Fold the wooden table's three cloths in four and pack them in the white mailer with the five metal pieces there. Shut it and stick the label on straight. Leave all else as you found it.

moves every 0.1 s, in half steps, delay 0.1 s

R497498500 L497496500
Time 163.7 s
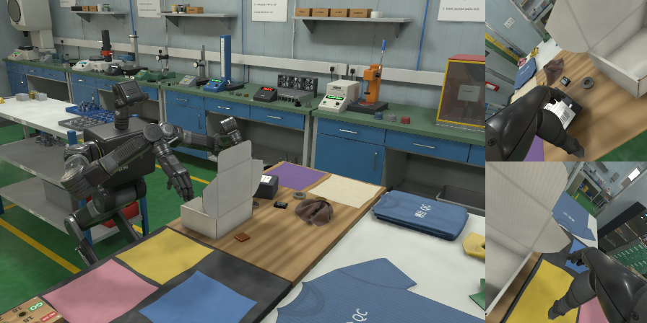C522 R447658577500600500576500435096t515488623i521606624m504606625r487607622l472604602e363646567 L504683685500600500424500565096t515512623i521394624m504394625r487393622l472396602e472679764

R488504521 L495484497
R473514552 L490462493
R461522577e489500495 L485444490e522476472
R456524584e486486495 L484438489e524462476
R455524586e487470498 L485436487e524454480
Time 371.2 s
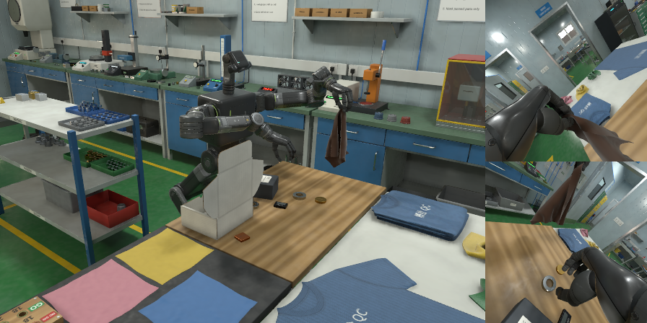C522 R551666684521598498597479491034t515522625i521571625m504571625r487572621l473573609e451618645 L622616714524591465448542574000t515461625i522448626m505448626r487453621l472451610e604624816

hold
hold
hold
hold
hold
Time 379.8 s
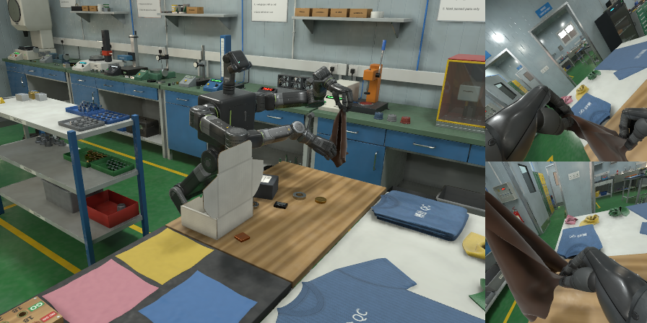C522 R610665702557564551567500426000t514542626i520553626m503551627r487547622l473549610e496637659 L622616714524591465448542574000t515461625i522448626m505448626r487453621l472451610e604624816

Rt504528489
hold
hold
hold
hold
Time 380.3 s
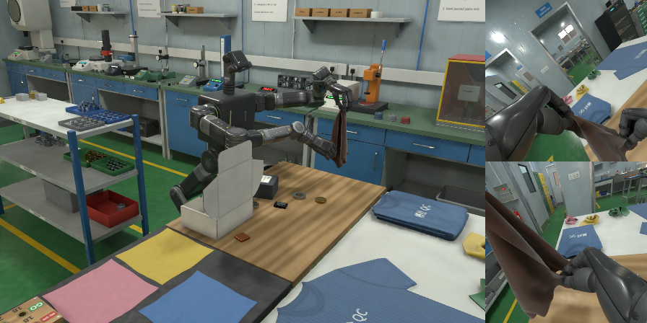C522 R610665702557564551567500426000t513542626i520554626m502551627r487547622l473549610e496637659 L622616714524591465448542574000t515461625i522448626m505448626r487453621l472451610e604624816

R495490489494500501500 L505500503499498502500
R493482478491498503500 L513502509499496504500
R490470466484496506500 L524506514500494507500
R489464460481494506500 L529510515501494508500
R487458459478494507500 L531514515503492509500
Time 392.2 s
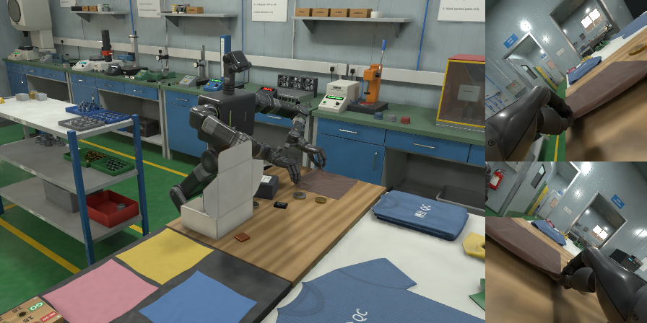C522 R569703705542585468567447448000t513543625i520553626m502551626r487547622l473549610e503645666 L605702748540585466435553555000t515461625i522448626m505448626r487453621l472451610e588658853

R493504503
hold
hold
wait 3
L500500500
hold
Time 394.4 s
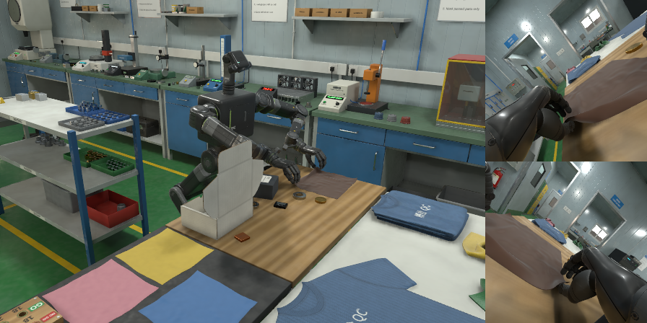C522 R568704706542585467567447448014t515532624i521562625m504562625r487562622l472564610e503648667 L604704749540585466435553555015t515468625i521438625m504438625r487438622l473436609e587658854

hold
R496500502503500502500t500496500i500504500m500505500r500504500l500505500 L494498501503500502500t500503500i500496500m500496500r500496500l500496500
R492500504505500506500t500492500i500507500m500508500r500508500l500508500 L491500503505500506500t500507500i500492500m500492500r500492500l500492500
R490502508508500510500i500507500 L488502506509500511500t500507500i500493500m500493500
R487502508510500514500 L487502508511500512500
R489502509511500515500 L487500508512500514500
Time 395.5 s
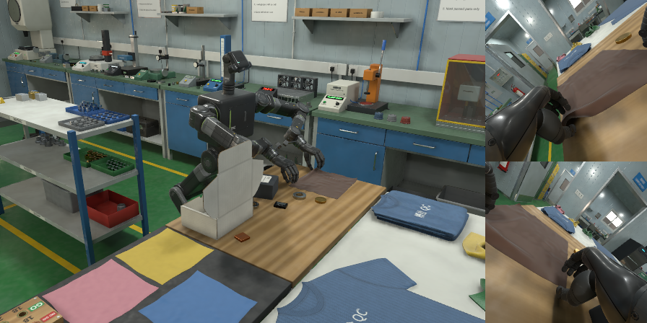C522 R563705710526594479574467442030t515524624i521569625m504569625r487570622l472572610e501648665 L599705752525595479428533561029t515475625i521431625m504431625r487430622l473428609e588655853

R492496504512500514500 L492496504512500514500
R494494501511500512500 L494492501511500512500
R500476497509500511500 L498474499509500511500
R502458497508500510500 L501458496508500510500
R503444495507500507500 L503446495507500507500
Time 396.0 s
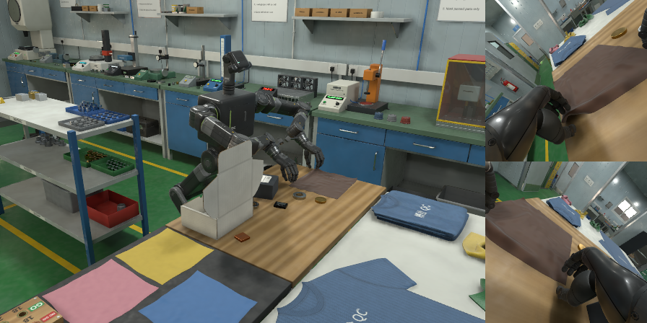C522 R562703711515598488577481439030t515524624i521569625m504569625r487570622l472572610e500645663 L598703753515598488425519563029t515475625i521431625m504431625r487430622l473428609e590653852

R505444493507500507500e497460491 L506444495507500507500
R510450490504500508500 L509450491507500507500
R514458488504500508500 L514458488507500507500
R520466482505500506500 L519464479505500506500
R524468476507500507500 L526468477505500506500
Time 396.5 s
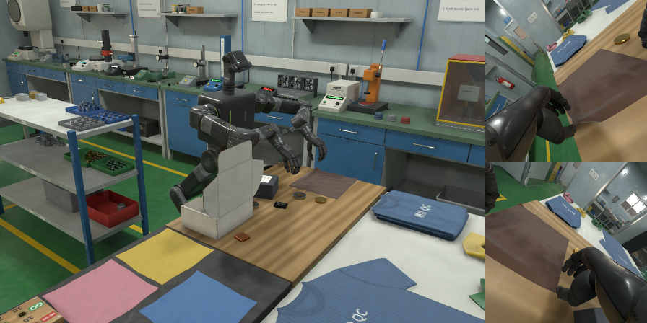C522 R565691709508599493578489438030t515524624i521569625m504569625r487570622l472572610e499636661 L601691751508599494424510564030t515475625i521431625m504431625r487430622l473428609e594649848

R532470471507500507500 L531470470505500506500
R537474468505500506500 L537472468505500506500e519492462
R542478464505500506500 L541476463505500506500
R544482462505500506500 L544480462505500506500
R538486466504500505500 L538488466505500506500
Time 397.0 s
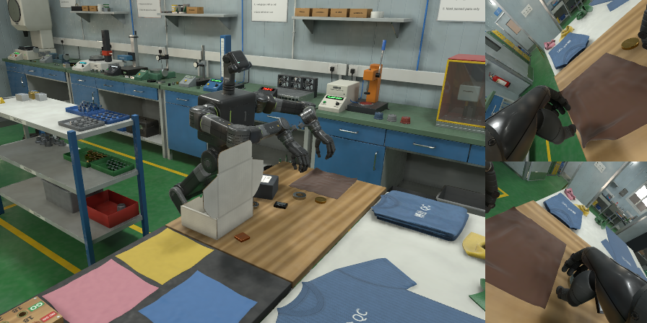C522 R573686702503600498579497438030t515524624i521569625m504569625r487570622l472572610e498633660 L609686744503600498424503565030t515475625i521431625m504431625r487430622l473428609e597648840

R528492473502500504500e503490502 L530492475
R516494484 L515494486502500501500
hold
hold
L497498500
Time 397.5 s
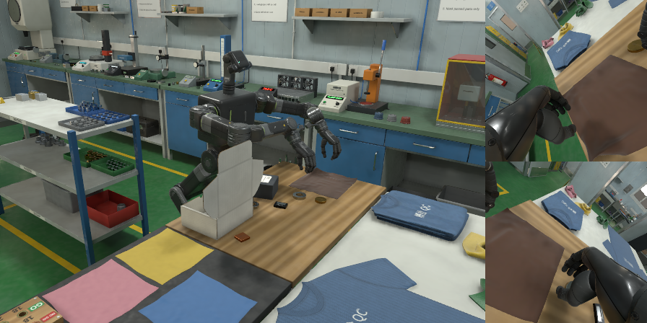C522 R579685697500600500579500438030t515524624i521569625m504569625r487570622l472572610e499632661 L614685740500600500424500565030t515475625i521431625m504431625r487430622l473428609e599648834

hold
R501502498 L501502498500498500500
R511510495500498500500 L508510496
R522520493 L513520495500496500500
R530528492503498500500 L517528493500496500500
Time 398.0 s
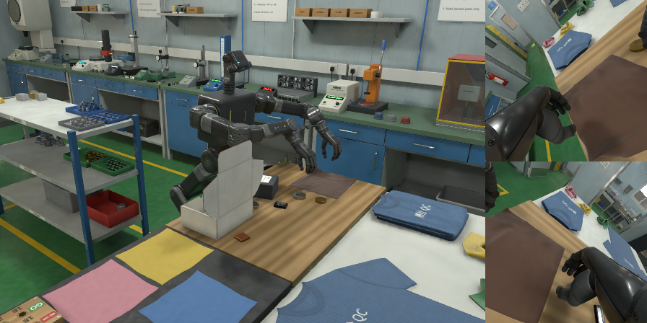C522 R580686697500600499579500439030t515524624i521569625m504569625r487570622l472572610e499632661 L615686739500600500423500564030t515475625i521431625m504431625r487430622l473428609e599649834

R531534490503498500500 L519534491500494500500
R527538489 L519538491500494500500
R523540492500496500500 L515538493500494500500
R516540494 L513540495500494500500
R513542495e509522511 L509542494
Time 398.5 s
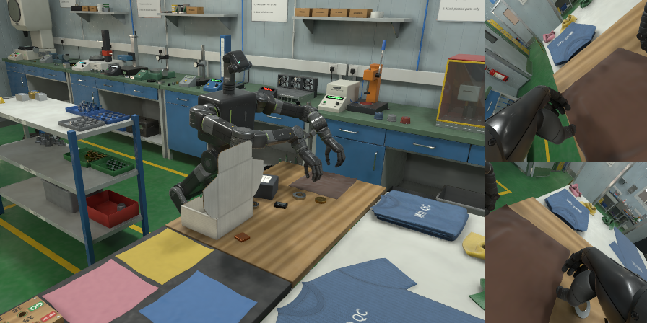C522 R587695695500600501580501440030t515524624i521569625m504569625r487570622l472572610e502637663 L620695737499600500420499560030t515475625i521431625m504431625r487430622l473428609e599652831

R509546497e508520510 L508546496
R508542496 L505544496
R503536500 L504534498
R501522498 L501520498
L498508499
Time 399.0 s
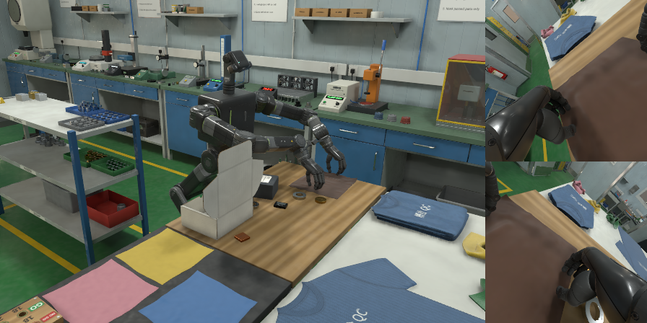C522 R590705694500600501581501441030t515524624i521569625m504569625r487570622l472572610e503642666 L622705736499600500419499559030t515475625i521431625m504431625r487430622l473428609e598656830

hold
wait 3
L497498500
R497504500 L497504500
R497510500 L497510500
R497514500 L498512499
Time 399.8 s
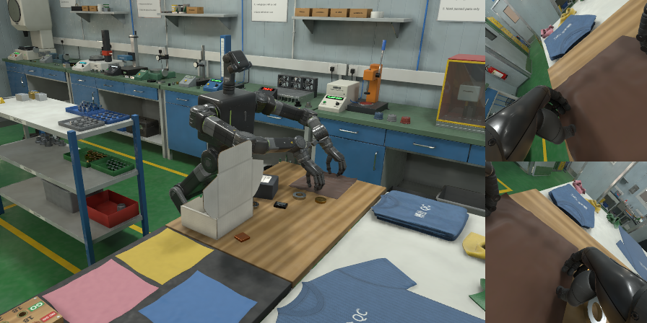C522 R590706694500600501580501441030t515524624i521569625m504569625r487570622l472572610e503643666 L622706736500600500419500559030t515475625i521431625m504431625r487430622l473428609e598657830

R498510499 L498510499
R497508500 L497508500
L497508500
hold
Lm500499500
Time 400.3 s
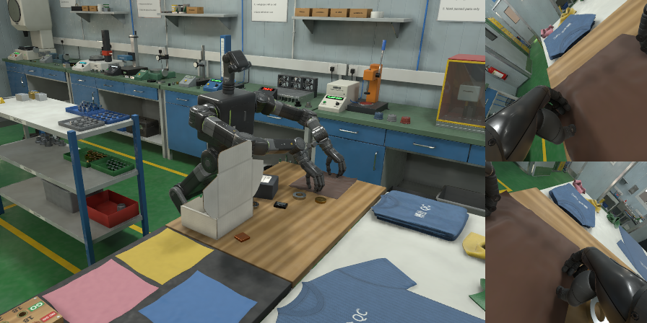C522 R590708694500600500580500441030t515524624i521569625m504569625r487570622l472572610e504645666 L622708736500600500419500559029t515475624i521431625m504431625r487430622l473428609e597658830

hold
Rm500501501 L497506500
R496506499t500501501i500501501 Li500499501m500499501
hold
hold
Rm500501500 Li500498500
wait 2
Rt500507500i500493500m500495500r500495500l500495500 Lt501495500i500505500m500505500r500506500l500505500
Lt500495500i500505500
Ri500493499m500495500r500495500l500495500 Lt500495500i500505500m500505500r500506500l500505500
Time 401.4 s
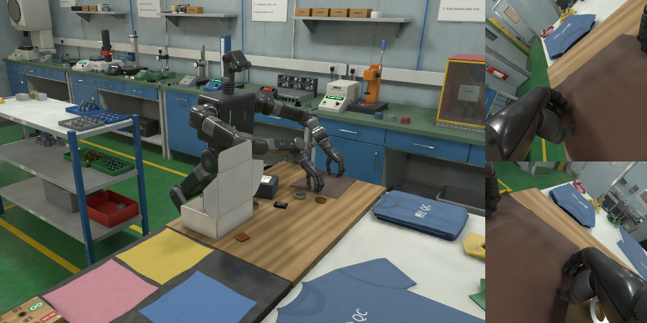C522 R590708694500600501580500441028t515525625i521569626m504569625r487569622l472571610e503645666 L622708736500600500419500559029t515475624i521431625m504432625r487431622l473429609e597658830

Rt500507499i500493499m500495500r500495500l500494500 L499506502t500495500i500505500m500505500r500506500l500505500
R498506499t500507500i500494500m500495500r500495500l500494500 Lt500495500i500505500m500505500r500506500l500506500
Rm500495500r500495500l501494500 Lt500495500i500505500m500505500r500506500l500506500
Rt500505500i500495500m500495500r500495500l501494500 Lt500494500i500505500m500505500r500506500l500506500
Rt501507500i500494500m500495500r500495500l500494500 Lt500493499i500505500m500505500r500506500l500506500
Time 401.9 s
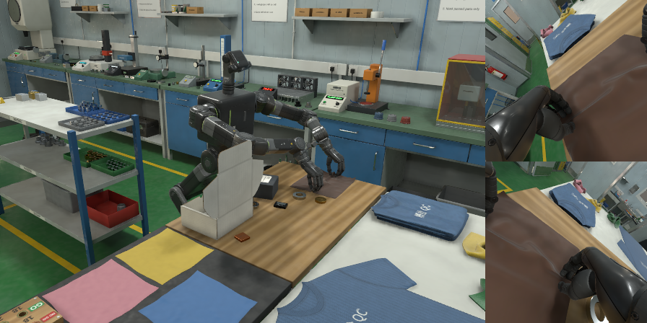C522 R590708694500600501580501441009t514535625i521558626m504560625r487561622l472561610e504645666 L622708736500600500420500559015t515470625i521440625m504440625r487441622l472438610e597658830

Rt501507500i500494500m500495500r500495500l500494500 Lt500492499i500505500m500505500r500506500l500506500
R497508498t501507500i500494500m500495500r500495500l500494500 L500506500t500492499i500506500m500505500r500506500l500506500
R497508498i500493498m500494500r500494500l500494499 Li500505500m500505500r500506499l500506500
Rt501503499m500494500r500494500l500495499 Lt500495500i500506499m500505500l500506500
R496508499t500503498i500496499m500493499r500494500 Lt500494500i500507499m500506500
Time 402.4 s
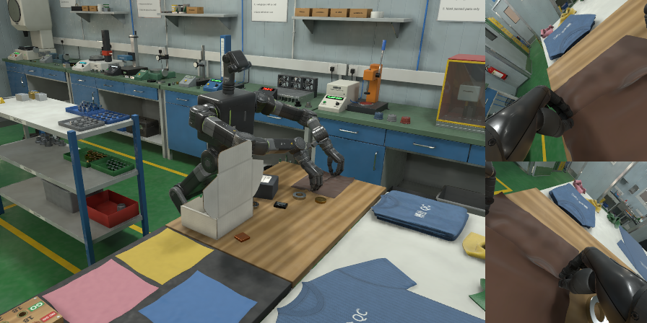C522 R590707694500600501580500441000t515538626i521552626m504554626r487553622l472552610e503645666 L622708736500600500419500559001t515463625i521446626m504447626r487451622l472447610e597658830

Rt501511497i499495498m500497498 Lt501496500i500505499m500503500
R494506501t501520494i499491497m501496497 Lt502488496i499508497m500504498
Rt502528490i498486494m501495496 Lt503479492i498512495m501506497
Rt503528489i498484493m501493496 Lt503473489i498515494m501508496
hold
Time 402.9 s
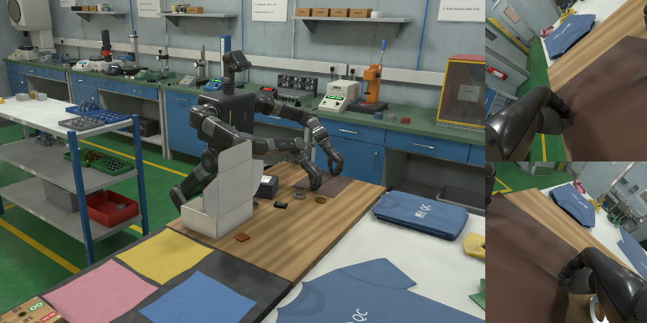C522 R590707694500600501580500441000t515539626i522552626m504552626r487547622l472549609e503645666 L622708736500600500420500559000t514462625i521448626m504450626r487453621l472451610e597658830

Li499515494
Ri495485494
hold
hold
R497506498
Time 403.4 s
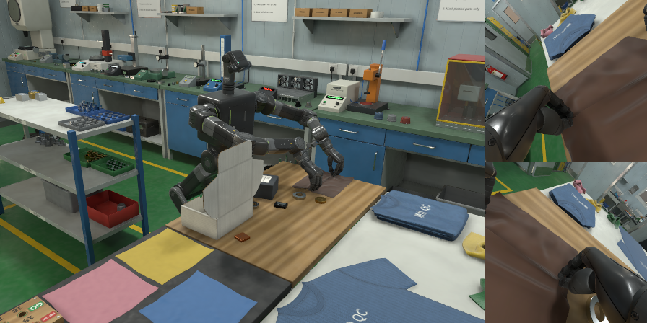C522 R590707694500600501581500441000t514540626i523552626m504552626r487547622l472549609e503645666 L622708736500600500419500559000t514462625i521449626m504450626r487453621l472451610e597658830

hold
R497498498 L498498503
R497488498499502502500 L496488502
R497476498i498484494 L496474502501502498500
R497464500498502499500 L497462500501504498500m500508496
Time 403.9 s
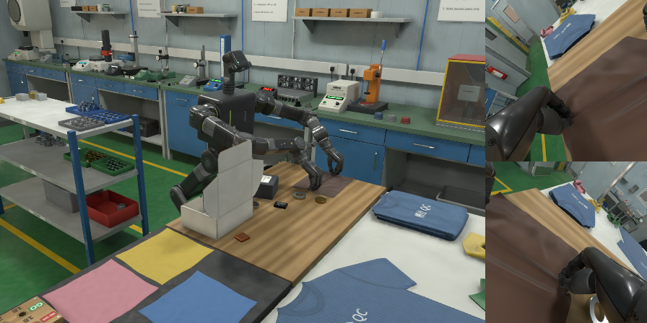C522 R590707694500600501580501440000t514540626i522552626m504552626r487547622l472549609e504644666 L622707736499600500419500559000t514462625i521450626m504450626r487453621l472451610e597658830

R498456499 L498456499
R502458497498502496500i495488495 L502456497498500496500
R509458491 L507458493
R512462489496500495500i495492496 L511460488496500495500
R515462486496500495500 L516462484t505482492
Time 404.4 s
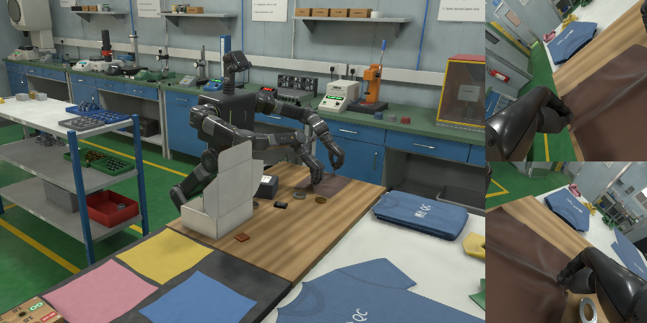C522 R591698693501600499579498439000t513541625i525546624m504552626r487547622l472549609e504640665 L623698736502600499420502560000t512454623i521451625m504452625r487453621l472451610e598655830

R516464484496500495500 L517464483496500495500
R517466483496500495500t505525490i497489495e506478502 L519466484496500495500t502499500i500502499m501499499r500496500l500498500
R520468482496500495500 L519468484496500495500l500496500
R520472482496500495500 L520470482496500495500t502496499i499504498
R523472482496500495500 L522472479496500495500t503487495i499509496m500504498
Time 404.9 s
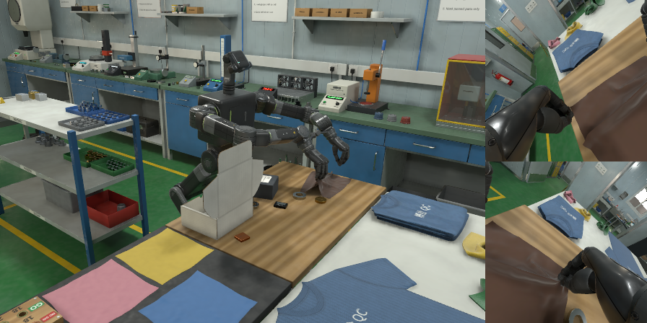C522 R595690689505600496579493439000t512542625i523548625m504553626r487547622l472549609e505636666 L628690732505600497421506560000t514456624i522449626m504450625r487450621l472450610e600653827

R524474480496500495500 L523472477495500494500t502490496i499508497m500503498
R525474478496500495500 L525474478496500495500t501498499i500504499m500501500
R525474478496500495500 L525476478496500495500t501501500i499502500m499500500
R525476478496500495500i496489495 L525476478496500495500t501501500
R525476478496500492500 L525474478497500493500t501501500e505488482
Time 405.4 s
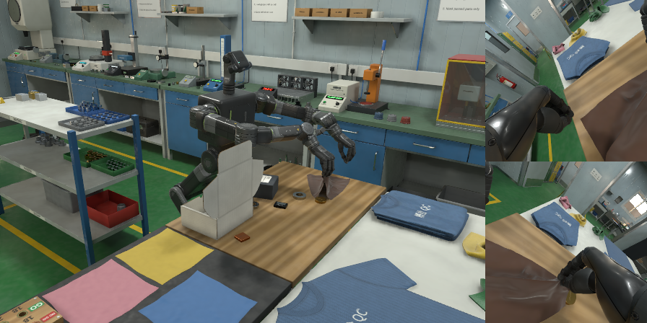C522 R602684684509599493579489440000t512542625i523548625m504553626r487547622l472549609e506634667 L634685726509599493421511560000t514455623i522448626m504450626r487449621l472447610e601652822

R523474477496500492500i497488495 L524474480496500492500i500501500
R522474479495500494500 L522474479m501500500
R523476477496500495500 L522476479496500495500t501499499
R524478480496500495500 L525474478496500495500t501499499i500502499
R525476478496500495500 L525476478495500494500t501498499m500501499
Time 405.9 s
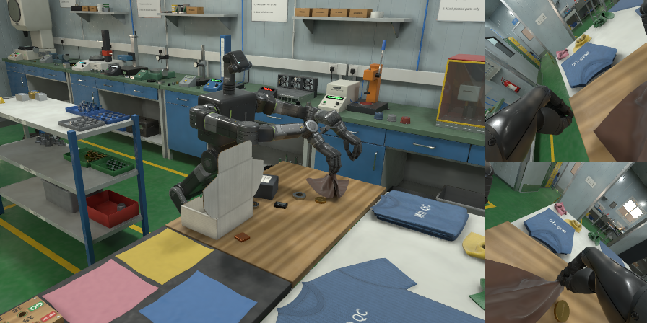C522 R609679678513599489578483440000t512543625i523545624m504554626r487547622l472549609e509632669 L641679721513599490422517560000t514457623i522448626m504450626r487449621l472447610e602650816

R520478482496500495500i496492496 L520480482496500495500
R515484486498500496500e509490509 L515484486498500496500
R506490492i497491496
R501494498500500497500i499489495 Lm501501500
hold
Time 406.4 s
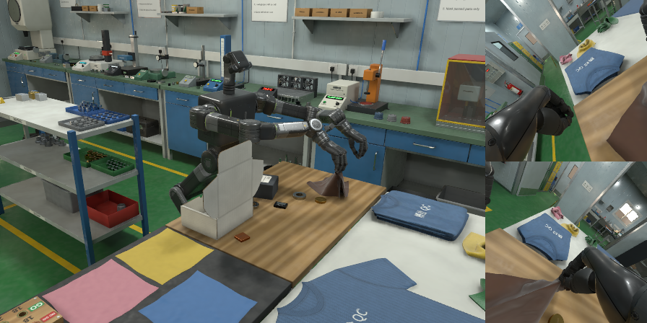C522 R613675675516598487578480441000t511544625i520547625m503554626r487547622l472549609e510630671 L646675717516598488422520559000t514457623i522449626m503450625r487449621l472447610e602649813

hold
hold
hold
hold
hold
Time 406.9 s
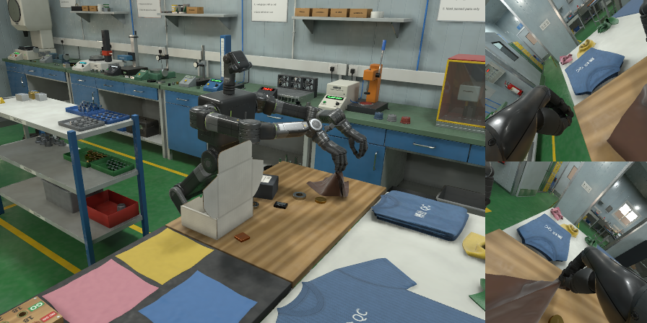C522 R614675675517598487578479441000t511543625i520547625m503554626r487547622l472549609e510630671 L645675717516598488422520559000t514457623i522449626m504450625r487449621l472447610e602649814

hold
Lt500499499
hold
hold
hold
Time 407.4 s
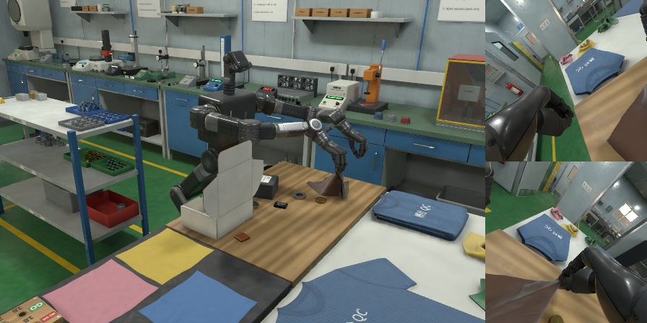C522 R614675675517598487578479441000t511543625i520547625m503554626r487547622l472549609e510630671 L645675717516598488422520559000t514457623i522449626m504450625r487449621l472447610e602649814

hold
R488498499502498501500 L489500505t500501500i500499500m500499500r500498501l500498500
R480498501506494502500 L480502511500498503500t500510502i501490502m500491501r500489501l499493500
R471498499510490502500 L471506517504498505500t500521501i501484501m500480500r500482501l500484500
R466500500513488502500 L466508518505498506500t500523501i500479501m500478500r500479500l500482500
R463500501514486500500 L460512519505498506500i499482499r501486499
R463502504514486500500 L460514519504496508500i499490499l501490499
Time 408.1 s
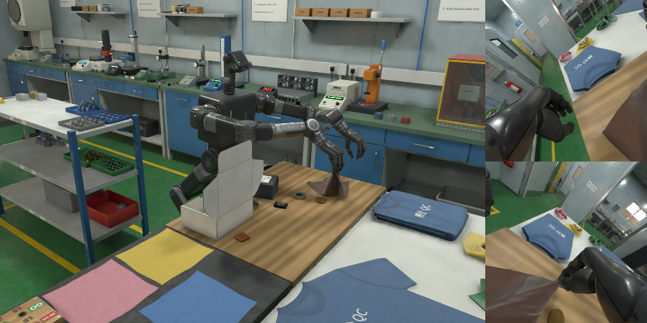C522 R609675675516598493581483444000t511543625i520547625m503554626r487547622l472549609e506631666 L641677720514599490421517559025t514474624i523435627m504433626r487432622l472433610e602650816

R465500505513486502500 L460514519504498508500t501502500i499497499
R465502505513486502500 L461512517504498508500r500499500e499498512
R465502505514490500500 L460514516505496506500t501499501
R463504504514494500500 L460514516505494506500i499501500
R464502506514498500500 L458516512505494506500
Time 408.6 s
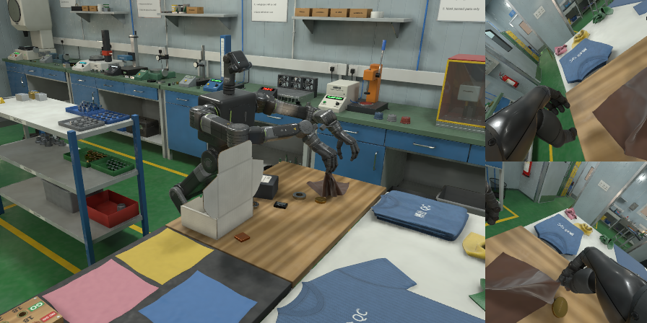C522 R601676677515599506587489452000t511543625i520547624m503554626r487547622l472549609e497633659 L632681725508599494419510557041t515482624i521425626m504426626r488425621l473423609e602650820

R464502506514500500500 L459518510504494505500
R465504508514500500500e473504483 L455520508504494505500
R465506508516502501500 L454520507504494505500
R464504509516502501500 L453520504503494507500
R464506509516502501500 L454522502503494507500
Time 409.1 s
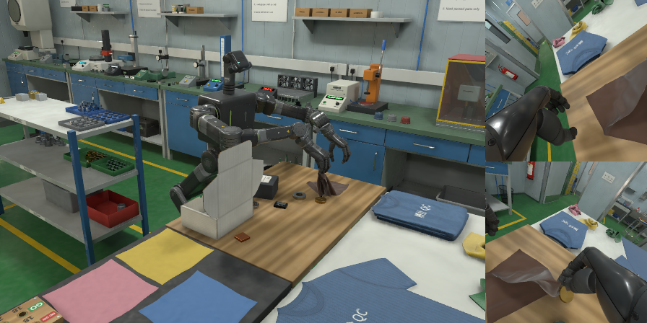C522 R594678679515597518587495451000t511543625i520547624m503554626r487547622l472549609e490634655 L622685727504600497415505553040t515481625i521426626m504426626r488425621l473423609e601652820

R471504507512502501500 L463518501504496505500
R479502505509500501500 L471512499503496502500
R488500504504500501500 L483506500502498501500
hold
hold
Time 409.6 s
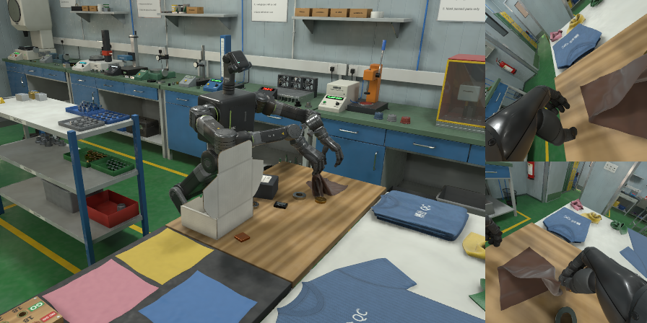C522 R588679681515595527587501450000t511543625i520547624m503554626r487547622l472549609e485637652 L614690728501600499413501550040t515481625i521426626m504426626r488425621l473423609e600655819

hold
hold
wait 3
L492502490
L485506480
L480514469
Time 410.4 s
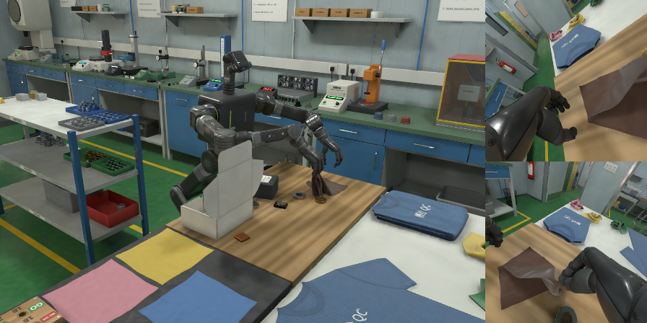C522 R588679681515595527587500450000t511543625i520547624m503554626r487547622l472549609e485637652 L614690727501600499413501550040t515481625i521426626m504426626r488425621l473423609e600655818

L478518465
L480524466
L481526472
L488528479500500500500e497510481
L491532484
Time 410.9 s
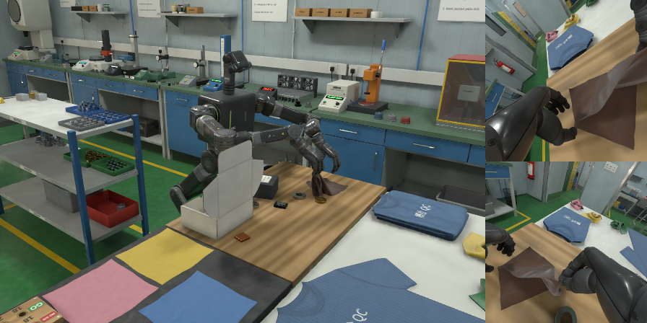C522 R588679681515595527587501450000t511543625i520547624m503554626r487547622l472549609e485637652 L610696719500600500414501550040t515481625i521426626m504426626r488425621l473423609e600659811

L495536489
L496538492
L495532497
L497526498
hold
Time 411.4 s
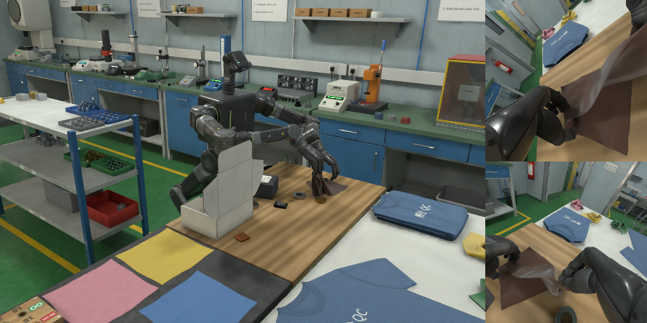C522 R588679681515595527587501450000t511543625i520547624m503554626r487547622l472549609e485637652 L609704717500600500413500550040t515481625i521426626m504426626r488425621l473423609e598662808

hold
L499498502
hold
hold
hold
hold
L499496502
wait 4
L497504500
L497510500
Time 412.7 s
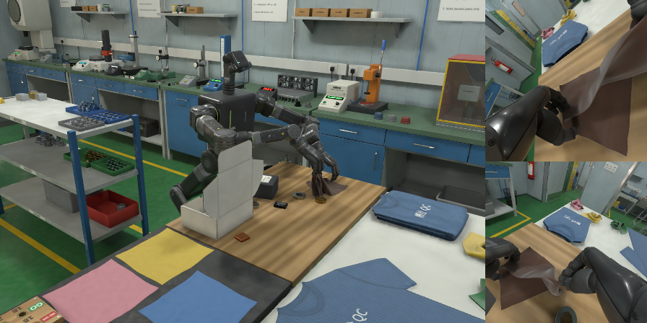C522 R588679681515595527587501450000t511543625i520547624m503554626r487547622l472549609e485637652 L609706717500600500413500550040t515481625i521426626m504426626r488425621l473423609e598663809

L497512500
hold
L497504500
L497504500
L497506500m500499500
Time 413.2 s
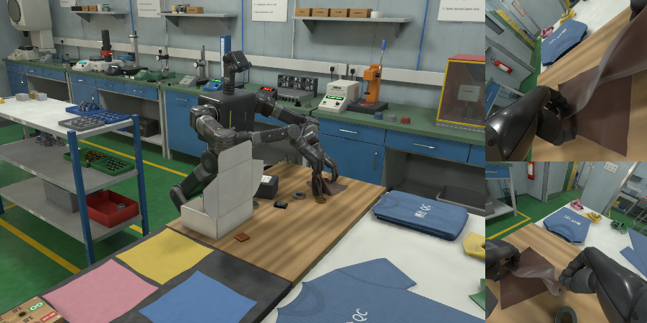C522 R588679681515595527587500450000t511543625i520547624m503554626r487547622l472549609e485637652 L609708717500600500413501550040t515481625i521426626m504426625r488425621l473423609e597664809

hold
L499506502t501500500
Lt501500499i501500499
hold
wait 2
Lt501499500
